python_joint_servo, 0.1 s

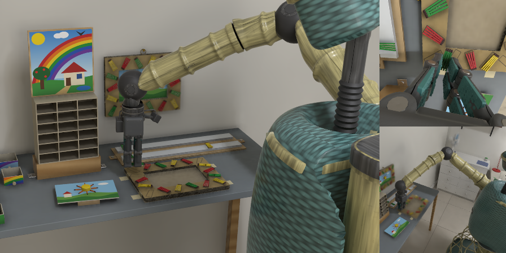R joints 117 7 50 84 126 61 -13, 800 89 840, 0 0 -100, -94 34 0, 14. Torso joints 516. Base. Camera -745 789 1641, 80 -46 -38, -49 -87 4
arm.servo_j([2.050, 0.128, 0.868, 1.469, 2.191, 1.066, -0.223])
arm.gripper.move(0.014)
torso.move(0.516)
base.move(0.000, 0.000, 0.000)

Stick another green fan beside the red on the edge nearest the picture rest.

arm.servo_j([2.063, 0.109, 0.843, 1.491, 2.218, 1.033, -0.031])
arm.gripper.move(0.009)
